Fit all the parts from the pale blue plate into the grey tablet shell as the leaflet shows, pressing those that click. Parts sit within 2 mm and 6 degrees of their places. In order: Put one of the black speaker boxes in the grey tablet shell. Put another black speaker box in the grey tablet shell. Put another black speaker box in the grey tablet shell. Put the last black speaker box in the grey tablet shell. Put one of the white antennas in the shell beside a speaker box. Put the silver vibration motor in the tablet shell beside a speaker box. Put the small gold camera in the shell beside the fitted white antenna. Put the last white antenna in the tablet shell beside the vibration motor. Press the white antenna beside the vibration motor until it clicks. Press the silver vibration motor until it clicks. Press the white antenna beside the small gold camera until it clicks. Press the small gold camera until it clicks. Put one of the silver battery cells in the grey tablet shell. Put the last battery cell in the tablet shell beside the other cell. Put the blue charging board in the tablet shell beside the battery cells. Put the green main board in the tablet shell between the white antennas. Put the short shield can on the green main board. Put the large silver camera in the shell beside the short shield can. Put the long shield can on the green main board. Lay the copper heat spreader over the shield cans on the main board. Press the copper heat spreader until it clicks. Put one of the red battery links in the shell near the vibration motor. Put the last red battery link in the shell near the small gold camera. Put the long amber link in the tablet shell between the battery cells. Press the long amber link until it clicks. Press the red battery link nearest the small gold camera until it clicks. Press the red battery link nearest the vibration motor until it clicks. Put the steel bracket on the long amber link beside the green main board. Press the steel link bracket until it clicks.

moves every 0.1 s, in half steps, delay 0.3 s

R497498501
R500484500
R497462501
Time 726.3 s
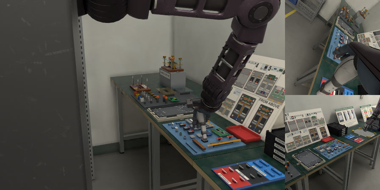C516 R547594465500600500487500599081t513490603i518589604m503590605r489590602l476588586e560494408

R495432502e487408547
R495408502e483392534
R497392501e483392503
R498384499e486400470
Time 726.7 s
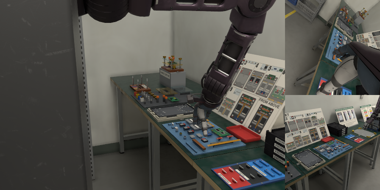C516 R547591465500600500487500599081t513490603i518589604m503590605r489590602l476588586e560489412

R497382496e486410448
R497382496e483418437
R496388498e480428438
R495394502
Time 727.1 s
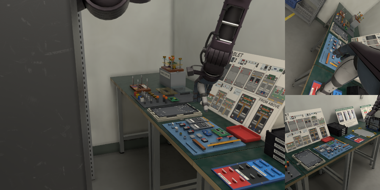C516 R547571466500600500487500599081t513490603i518589604m503590605r489590602l476588586e556467414

R496412503
R496434503
R497460501
hold
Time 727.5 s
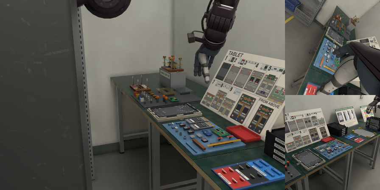C516 R547548465500600500487500599081t513490603i518589604m503590605r489590602l476588586e552451403

hold
hold
hold
hold
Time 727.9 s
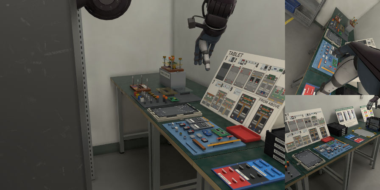C516 R547538465500600500487500599081t513490603i518589604m503590605r489590602l476588586e549446397

hold
R496498500
R495498502
hold
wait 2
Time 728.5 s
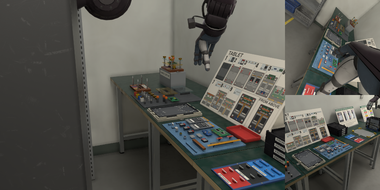C516 R547538465500600500487500599081t513490603i518589604m503590605r489590602l476588586e550446397

B501501499
B504503495
B508507490
R495500502 B513511484
B518514479
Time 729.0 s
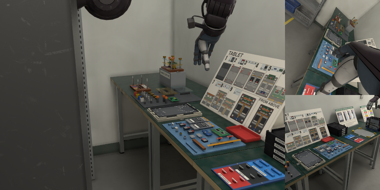C516 R546538465500600500487500599081t513490603i518589604m503590605r489590602l476588586e549446397

B522518473
B526521468
B530524464
B534526460
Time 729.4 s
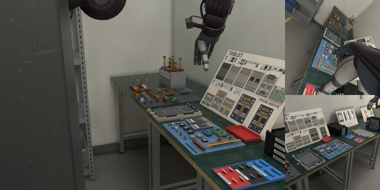C516 R546538465500600500490500600081t513490603i518589604m503590605r489590602l476588586e546445398

B538529455
B542532450
B545535446
B549537443
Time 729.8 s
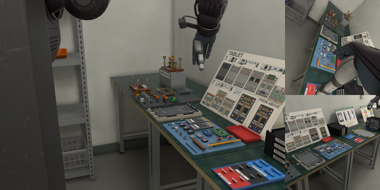C516 R544538465500600500500500600081t513490603i518589604m503590605r489590602l476588586e537445398

B551538440
B554541436
B556542434
B559544431
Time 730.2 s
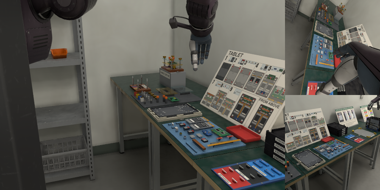C516 R541538466500600500516500599081t513490603i518589604m503590605r489590602l476588586e524445401

B560544430
B561545428
B563546427
B562546427
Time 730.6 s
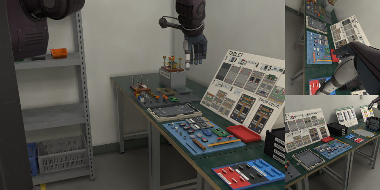C516 R538538468500600500535500594081t513490603i518589604m503590605r489590602l476588586e509446407

B563547426
B564547425
B563546427
B563546427
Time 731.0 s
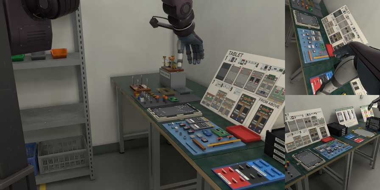C516 R535538471500600500553500585081t513490603i518589604m503590605r489590602l476588586e494446417

B561545428
B559544430
B558543432
B556541435
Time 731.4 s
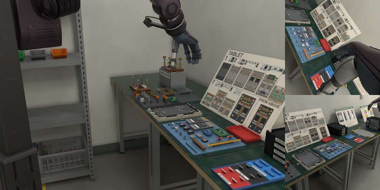C516 R532538474500600500568500573081t513490603i518589604m503590605r489590602l476588586e481446430

B553540437
B550538440
B547536445
B544533448
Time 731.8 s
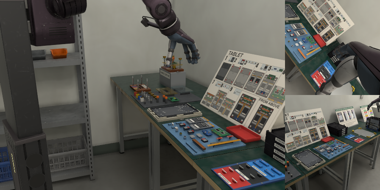C516 R531538478500600500582500557081t513490603i518589604m503590605r489590602l476588586e472446444

B541532451
B537529456
B533526461
B529522465
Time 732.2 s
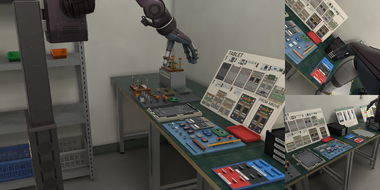C516 R530538481500600500591500542081t513490603i518589604m503590605r489590602l476588586e466446458

B525520470
B521517474
B516513480
B512510486
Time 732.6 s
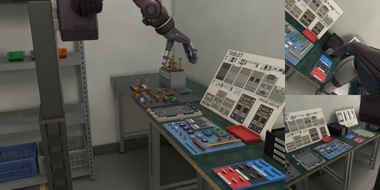C516 R530538484500600500595500531081t513490603i518589604m503590605r489590602l476588586e464446467

B508507491
hold
hold
hold
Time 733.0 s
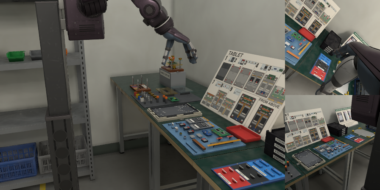C516 R530538485500600500597500526081t513490603i518589604m503590605r489590602l476588586e463446473

hold
R500502504
R502510505e499512497
R500518504e499524497
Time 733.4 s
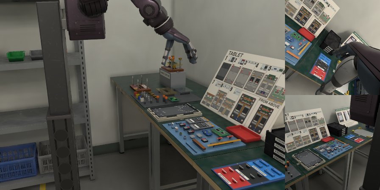C516 R530538485500600500597500525081t513490603i518589604m503590605r489590602l476588586e463446473

R501526503e496532498
R499532502e496536498
R501538503e499544497
R501544503e502546496
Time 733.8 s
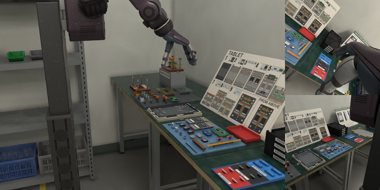C516 R530540485500600500597500525081t513490603i518589604m503590605r489590602l476588586e463448473

R501552503e506550496
R501550503e504550497
R501548503e499552497
R499546502e499550497
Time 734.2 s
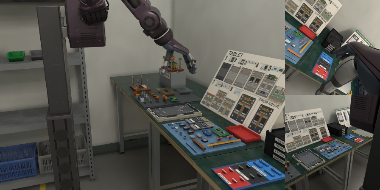C516 R530548485500600500597500525081t513490603i518589604m503590605r489590602l476588586e463455473

R498542504e499546497
R500542504e499544497
R501540503e498544499
R501542503e498548499
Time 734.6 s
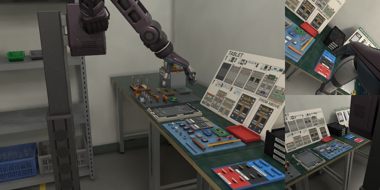C516 R530559485500600500597500525081t513490603i518589604m503590605r489590602l476588586e464465473

R499544502e496548498
R499546502e499550497
R501544503e499548497
R501542503e498548499
